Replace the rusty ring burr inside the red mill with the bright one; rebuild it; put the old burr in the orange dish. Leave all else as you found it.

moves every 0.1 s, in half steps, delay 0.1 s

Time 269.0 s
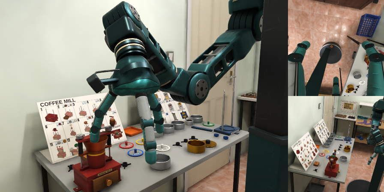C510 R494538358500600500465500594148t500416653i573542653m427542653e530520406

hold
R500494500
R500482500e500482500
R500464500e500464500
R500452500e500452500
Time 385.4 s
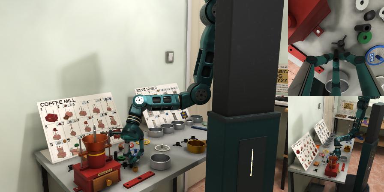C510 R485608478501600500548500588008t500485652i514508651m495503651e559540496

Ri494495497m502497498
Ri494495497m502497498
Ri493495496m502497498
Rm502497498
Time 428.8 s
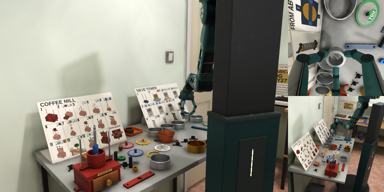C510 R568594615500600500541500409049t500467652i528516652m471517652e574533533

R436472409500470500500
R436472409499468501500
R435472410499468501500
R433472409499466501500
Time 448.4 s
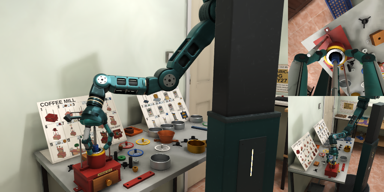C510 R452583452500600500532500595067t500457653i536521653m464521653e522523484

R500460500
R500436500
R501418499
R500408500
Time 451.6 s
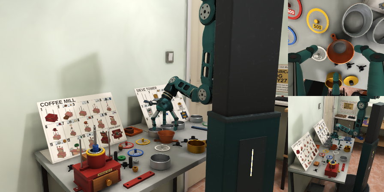C510 R526595549500600499590501544109t500437652i554531652m445532652e572541499

R504502504501502499500
R500500500
hold
hold
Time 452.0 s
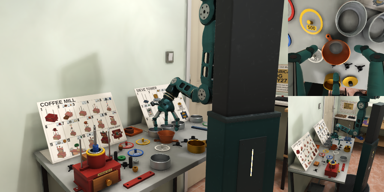C510 R528596552500600500592500540109t500437652i554531652m445532652e572541499

hold
hold
R500516500
R500532500
R500538500
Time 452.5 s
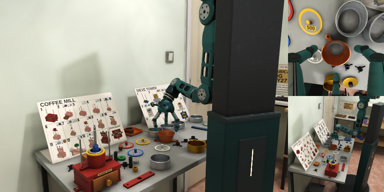C510 R528598552500600500592500540109t500437652i554531652m445532652e572541499

R500536500
R500530500
R500522500
R500512500
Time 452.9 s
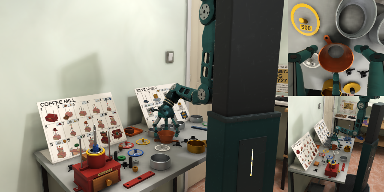C510 R528605552500600500592500540109t500437652i554531652m445532652e572541499

hold
hold
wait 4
Rt500508500i495497500m505497500
Ri490494500m510494500
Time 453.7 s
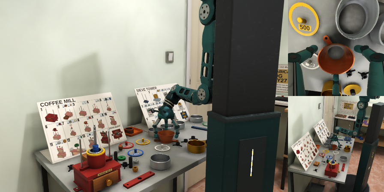C510 R528606552500600500592500540109t500437652i554531652m445532652e572541499

hold
Rt500503500i495497500m505497500
Rt500496500
Rt500499500i495497500m505497500
Rt500504500i490494499m510494499
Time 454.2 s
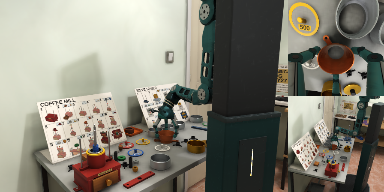C510 R528606552500600500592500540092t500444652i546527652m454527652e572541499

Rt500507500i488493499m512493499
Rt500509499i486492498m513492498
Rt500510499
R500490500
R500472500t500509500
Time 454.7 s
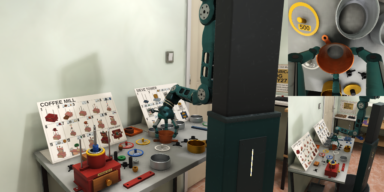C510 R528606552500600500592500540086t500445652i543525652m457525652e572541499

R500456500t500508500
R499444499i488493499
R489440486500496500500m511494499
R473442462500486500500
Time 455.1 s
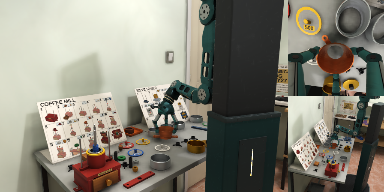C510 R528599552500600500592500540086t500445652i543525652m457525652e572541499

R456446439499476499500i488493498
R443448425499470499500
R436450418500468500500
R436450415499466501500
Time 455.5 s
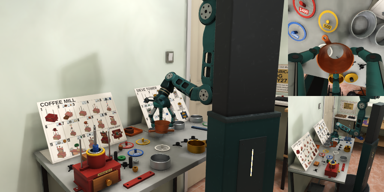C510 R520587541501600500585499553086t500445652i543525653m457525652e572542497

R436450415499466501500
R436450415499468501500
R436450415499470501500
R434450416499472501500
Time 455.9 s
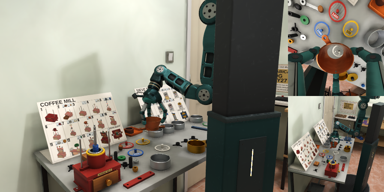C510 R507577523500600501570499572086t500445652i543525653m457525652e569541499

R433450415499474501500
R433450415497476500500
R434450416497478500500
R434450416499480501500
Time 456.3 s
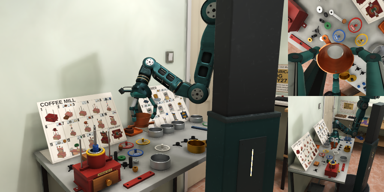C510 R493567506500600501555499584086t500445652i543525653m457525652e558540501

R436450415499482501500
R436448415499484501500
R436448415499486501500
R436450415499488501500
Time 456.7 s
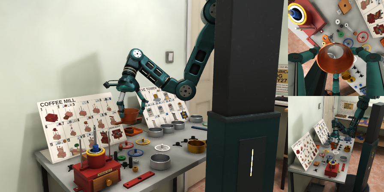C510 R480557488500600501543499590086t500445652i543525653m457525652e542536499

R441454421499490501500
R448462431500492500500
R454472439500494500500
R455482441499494501500
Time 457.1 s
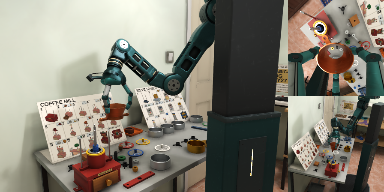C510 R467548472500600501536499593086t500445652i543525653m457525652e527528492

R452490438
R450496432499496501500
R454498436
R463500449499496501500
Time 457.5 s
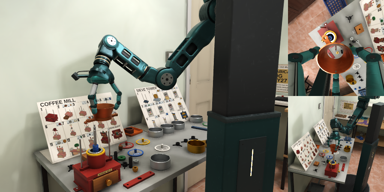C510 R457546459500600500533500594086t500445652i543525653m457525652e519521486

R478500471499498501500
R492498488
hold
hold
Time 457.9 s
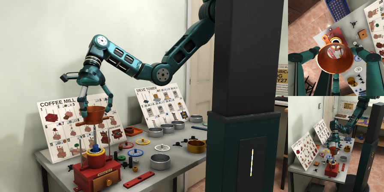C510 R452546451500600500532500595086t500445652i543525653m457525652e515517482

hold
hold
hold
hold
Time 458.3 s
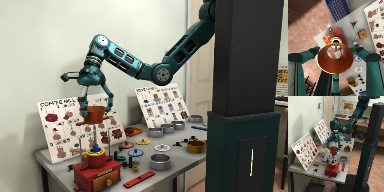C510 R452546451500600500532500595086t500445652i543525653m457525652e515517482

hold
hold
hold
R501498501
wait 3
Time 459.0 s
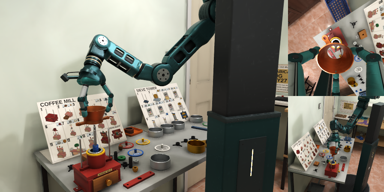C510 R452546452500600500532500595086t500445652i543525653m457525652e515517482

R503512503500502500500
R504528504500506500500
R503540503
R501538501
R500534500
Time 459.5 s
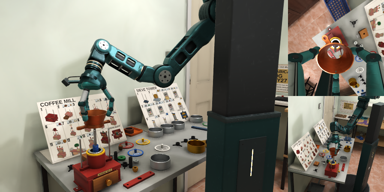C510 R452551452500600500534500594086t500445652i543525653m457525652e517519483

R501530501
R500532500
R500542500
R501554499
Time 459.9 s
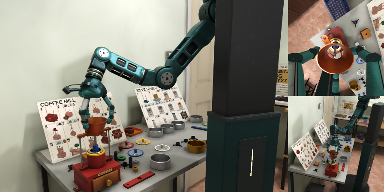C510 R452558452500600500534500594086t500445652i543525653m457525652e519521483

R503560500
R500552500
R500538500
R501526501
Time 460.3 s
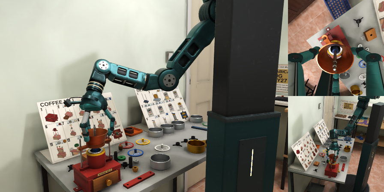C510 R452570452500600500534500594086t500445652i543525653m457525652e522523484

R501520501
hold
R500502500
hold
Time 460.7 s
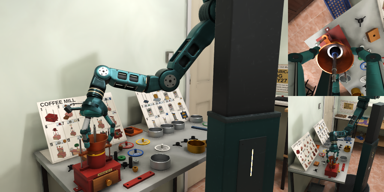C510 R452575452500600500534500594086t500445652i543525653m457525652e522524484

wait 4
Rt500504500i494496499m506497499
Rt500499500i500500501m500500501
Ri501500500m499500500
R500496500t500499500i501501500m499501500
R500484500t500498500i501501500m498501500
R500470500t500497500i502501500m498501500
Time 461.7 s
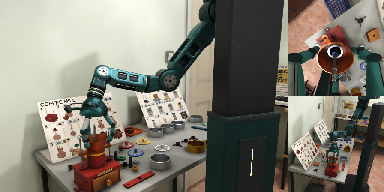C510 R452574452500600500534500594091t500443652i545526653m455526653e522524484

R500462500t500492500i509505500m490506500
R501466501t500491500i511506499m489506499
R501480501t500495500i508505499m492505499
Rt500501500i503502499m497501499
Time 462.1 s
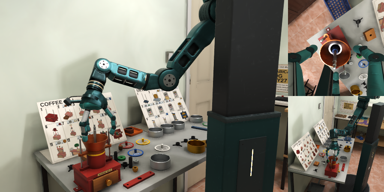C510 R452567452500600500534500594111t500434652i554531653m446531653e522523484

hold
Rm501500500
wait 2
R501480499t500506500i494497500m506497500
R501460499t500511500i490494500m511494500
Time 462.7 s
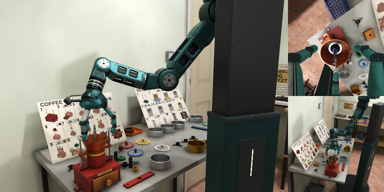C510 R452567452500600500534500594111t500437652i555532652m445532652e521523484

R503444503i489494500m511493500
R510442510t500507500i489494500m511494500
R529454525500504500500t500504500i489494500m511494500
R551474542500506500500t500504500i489494500m511494500
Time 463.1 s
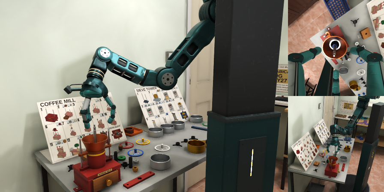C510 R454556453500600500534500594084t500448652i543525652m457525652e520522484

R572494561501508499500t500507500i490494500m510494500
R583506573501510499500t500511500i490494500m510494500
R588520576501512499500t500512500i490494500m510494500
R584534572500512497500t500512500i490494500m510494500
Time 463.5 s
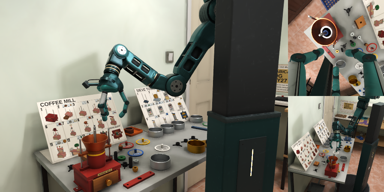C510 R468555466499600500540500591060t500457652i531518652m469518652e530530489

R568560557500510497500t500512500i490494500m510494500
R548584542500508500500t500512500i496498500m504498500
R529604525501506499500t500512500i496498500m504498500
R514612512t500502499i497498499m503498499
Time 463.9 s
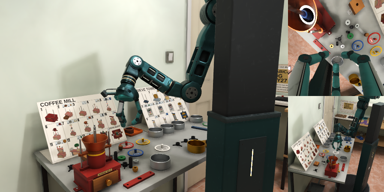C510 R481568477500600500547501588035t500472653i522513652m479512652e548538495

R505612506t500503498i491495497m509495497
R504604504t500501500i501500500m499500500
R506578503500502503500t500505499i498499499m502499499
R504552502t500507498i496498498m504498498
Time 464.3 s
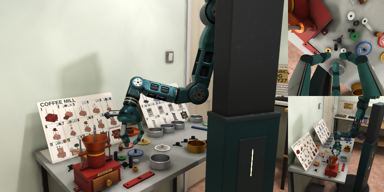C510 R483591478501600500547499588026t500476652i518510651m483510651e556540496

R501526501t500501501i501500501m499501501
Rt500499501i500500501m500500501
R500500500500500500500t500497502i503502502m496502502
Ri502501501
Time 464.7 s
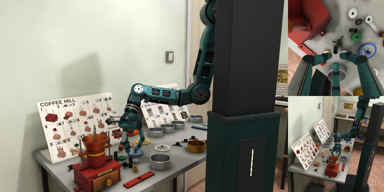C510 R483596479500600500548500588025t500478652i518510652m483510652e558540496

Rt500500501m498501501
hold
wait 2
R497514500
R496530498
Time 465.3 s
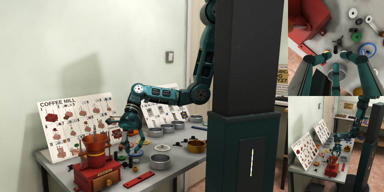C510 R483596479500600500548500588027t500478653i519511652m481511652e558540496

R496538498
R499538499
R500530500
R501522501
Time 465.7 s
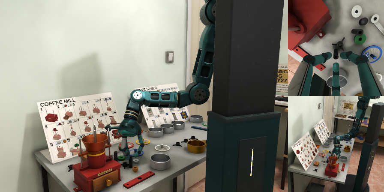C510 R483603478500600500548500588027t500478653i519511652m481511652e557540496

R501512501
hold
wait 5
Rt500506499i496498500m504497500
hold
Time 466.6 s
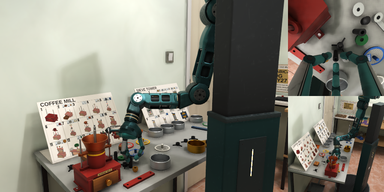C510 R483606478500600500548500588027t500478653i519511652m481511652e557540496

Rt500506500m505497500
Rt500504500i496498500m505497500
Rt500504500i496498500m505497500
Rt500505500i496498500m505497500
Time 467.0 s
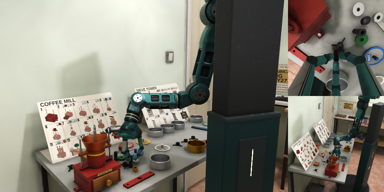C510 R483606478500600500548500588016t500485652i515509652m486508653e557540496

Rt500501500i499500500m501499499
Rt500503498i495497497m506497496
Rt500507495i490494494m510494493
Rt500510495i488493493m513492493
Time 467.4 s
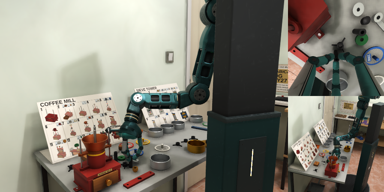C510 R483605478500600500548500588013t500486653i514508653m488507653e557540496

R500492500
R500476500
R500460500t500508496
R500450500
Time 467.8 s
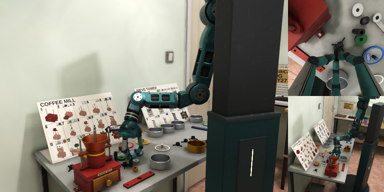C510 R483604478500600500548500588010t500488652i513507652m489507652e557540496

R499440499
R494426497
R492412494500502500500
R489400491
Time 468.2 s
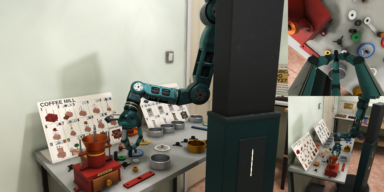C510 R482591478500600500548500588010t500488652i513507652m489507652e557540496

R485396487499504499500
R475398482
R467402474501500499500
R460406466501492499500
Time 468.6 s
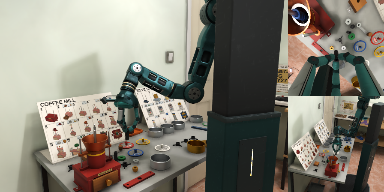C510 R479570476499600499550501587010t500488652i513507652m489507652e549538495

R459416465500484500500
R461432468499476499500
R467454471500470500500
R471478472500466500500
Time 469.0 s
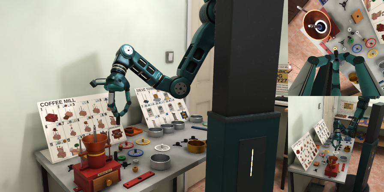C510 R471553469500600500541500591010t500488652i513507652m489507652e533532491

R474496475500464500500
R475502477499462499500
R479504481500468500500
R486508485499476501500
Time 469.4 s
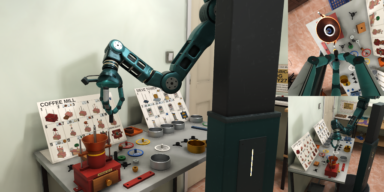C510 R466550464500600500520500598010t500488652i513507652m489507652e524526489

R492510491499486501500
hold
R500500500500498500500
hold
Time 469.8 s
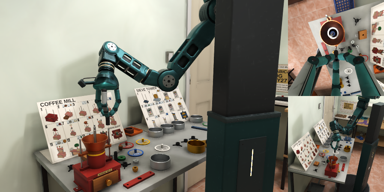C510 R463552461500600500505500600010t500488652i513507652m489507652e522524488

hold
hold
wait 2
R501508501500494500500
R501516501500490500500
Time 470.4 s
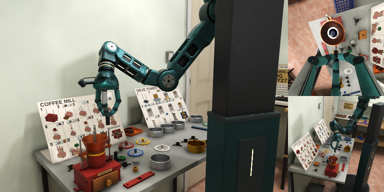C510 R463552461500600500504500600010t500488652i513507652m489507652e522524488

R501520501500488500500
R501522501500488500500
R501528501500488500500
R500534500500488500500
